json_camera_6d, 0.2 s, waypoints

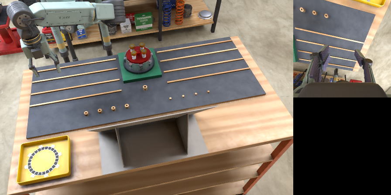R -392 -110 989, 2 61 79, -91 33 -23, 70. Base. Camera 926, -3 -61 -79
{"arm": {"position": [-0.392, -0.110, 0.989], "rotation": [0.403, 0.716, -0.570, -0.915, 0.332, -0.230], "gripper": 0.070}, "base": [0.000, 0.000, 0.000]}

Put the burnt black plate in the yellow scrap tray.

{"done": true}
